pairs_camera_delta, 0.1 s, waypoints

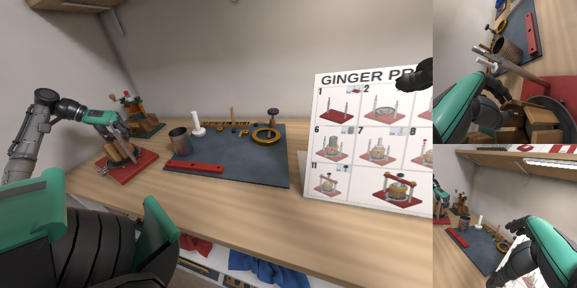R 204 -9 115, -35 44 83, -22 -90 38, 96, tips 15 -12 123, 21 106 124, 4 106 125, -13 107 122, -28 104 102. L -371 -26 574, 18 61 77, -96 27 1, 16, tips 15 -31 125, 24 -62 126, 6 -63 126, -10 -40 61, -22 -40 55. Base. Head 46 26. Camera 365, -17 -80 -57

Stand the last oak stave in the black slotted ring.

R: position x=+0 y=+0 z=+0 rotation rx=+0.0 ry=+0.3 rz=+0.2 | L: position x=+3 y=-20 z=-9 grip=+2 thumb thumb_x=+0 thumb_y=+1 thumb_z=+0 index index_x=+0 index_y=+0 index_z=+0 middle middle_x=+1 middle_y=+0 middle_z=+0 ring ring_x=+0 ring_y=+0 ring_z=+3 little little_x=+1 little_y=+1 little_z=+4 | base forward=+0 left=+0 turn_left=+0.0 | head pan=-1.1 tilt=-0.5
